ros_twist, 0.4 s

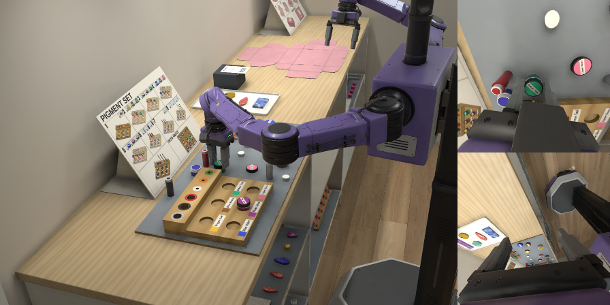R 400 -394 236, 3 39 -92, -100 6 0, 94. L 561 289 43, -1 0 -100, -100 8 1, 37. Base. Camera -206 1497 885, 45 -75 -49, -87 -49 -6

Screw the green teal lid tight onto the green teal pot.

right_twist: {linear: {x: 0.000, y: 0.000, z: 0.000}, angular: {x: 0.00, y: 0.00, z: 0.00}}
right_gripper: {position: 0.094}
left_twist: {linear: {x: 0.000, y: 0.000, z: -0.001}, angular: {x: 0.02, y: 0.01, z: -2.13}}
left_gripper: {position: 0.000}
cmd_vel: {linear: {x: 0.000, y: 0.000}, angular: {z: 0.000}}
